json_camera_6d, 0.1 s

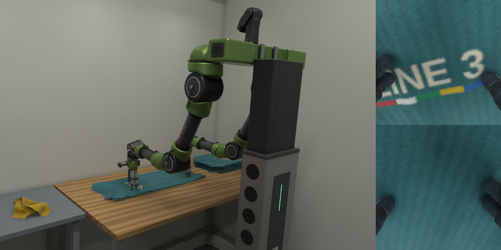R -51 309 2021, -5 99 16, 88 12 -46, 100, tips 0 -59 146, 12 58 147, -12 58 147. L -318 331 1779, -5 99 16, -38 -17 91, 100, tips 0 59 146, 12 -58 147, -12 -58 147. Base. Camera 1449, 5 -99 -16
{"right": {"position": [-0.051, 0.309, 2.021], "rotation": [0.473, -0.118, 0.873, 0.880, 0.123, -0.459], "gripper": 0.100, "thumb": [0.000, -0.059, 0.146], "index": [0.012, 0.058, 0.147], "middle": [-0.012, 0.058, 0.147]}, "left": {"position": [-0.318, 0.331, 1.779], "rotation": [-0.923, 0.012, -0.385, -0.381, -0.169, 0.909], "gripper": 0.100, "thumb": [0.000, 0.059, 0.146], "index": [0.012, -0.058, 0.147], "middle": [-0.012, -0.058, 0.147]}, "base": [0.000, 0.000, 0.000]}

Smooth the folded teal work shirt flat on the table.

{"right": {"position": [-0.052, 0.312, 2.022], "rotation": [0.473, -0.117, 0.873, 0.879, 0.123, -0.460], "gripper": 0.100, "thumb": [0.000, -0.060, 0.146], "index": [0.012, 0.058, 0.146], "middle": [-0.012, 0.058, 0.147]}, "left": {"position": [-0.318, 0.333, 1.779], "rotation": [-0.923, 0.013, -0.385, -0.381, -0.169, 0.909], "gripper": 0.100, "thumb": [0.000, 0.060, 0.145], "index": [0.012, -0.058, 0.147], "middle": [-0.012, -0.058, 0.147]}, "base": [0.000, 0.000, 0.000]}
